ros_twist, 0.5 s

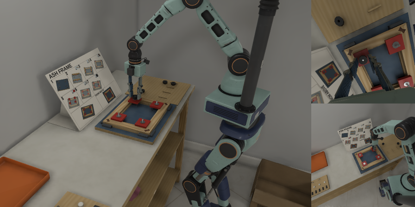R 484 210 72, 0 0 -100, -99 -13 0, 38. Base. Camera -371 1191 772, 51 -70 -50, -80 -61 4

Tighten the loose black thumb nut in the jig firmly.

twist: {linear: {x: -0.001, y: -0.002, z: -0.002}, angular: {x: -0.01, y: 0.00, z: 2.24}}
gripper: {position: 0.038}
cmd_vel: {linear: {x: 0.000, y: 0.000}, angular: {z: 0.000}}
